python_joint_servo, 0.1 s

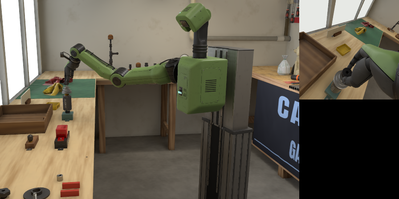R joints 65 51 53 -94 52, 525 -690 225, 19 1 -98, -1 -100 -1, 15, tips 15 26 124, 15 67 125, 7 44 65, -10 42 58. Torso joints 659. Base. Camera 840 1279 565, -39 -90 -22, -92 39 1
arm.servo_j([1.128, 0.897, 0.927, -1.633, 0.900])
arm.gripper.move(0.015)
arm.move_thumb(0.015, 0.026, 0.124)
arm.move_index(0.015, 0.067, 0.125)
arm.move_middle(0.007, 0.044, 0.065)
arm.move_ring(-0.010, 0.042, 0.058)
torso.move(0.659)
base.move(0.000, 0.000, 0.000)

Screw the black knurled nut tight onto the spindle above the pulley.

arm.servo_j([1.112, 0.895, 0.931, -1.633, 0.925])
arm.gripper.move(0.000)
arm.move_thumb(0.016, 0.030, 0.123)
arm.move_index(0.015, 0.062, 0.124)
